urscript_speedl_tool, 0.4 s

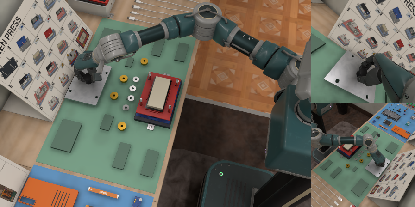R -223 1012 675, -1 100 1, -97 -1 26, 17, tips 15 30 126, 24 63 125, 6 62 125, -10 41 58, -21 40 53. Base. Camera 1051, 2 87 49, 100 -2 0

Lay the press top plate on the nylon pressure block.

speedl(in_tool([0.001, 0.003, -0.027, 0.00, 0.00, 0.00]), a=5)
rq_move(249)
set_thumb([-0.001, -0.003, 0.001])
set_index([0.000, 0.000, 0.000])
set_middle([0.000, 0.000, 0.000])
set_ring([0.000, 0.000, 0.000])
set_little([0.000, 0.000, 0.000])
set_base([0.000, 0.000, 0.000])
